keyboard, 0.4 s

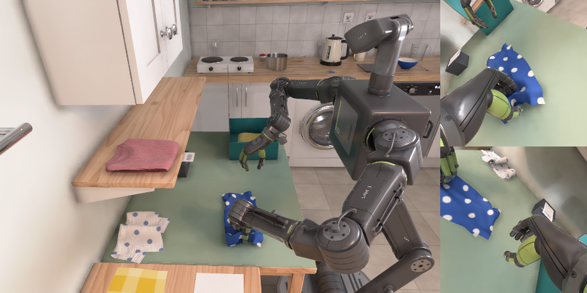R 119 705 1014, -1 100 0, -99 -1 -12, 36, tips 15 22 124, 21 72 126, 4 72 125, -12 72 121, -27 74 109. L 66 783 722, 1 100 -1, -4 -1 -100, 36, tips 15 -21 124, 21 -72 125, 4 -72 125, -12 -72 121, -28 -75 109. Base. Camera 1625, -1 51 86, 100 3 0

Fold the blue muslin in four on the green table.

R> x1 L> d1 r21 s1 q4
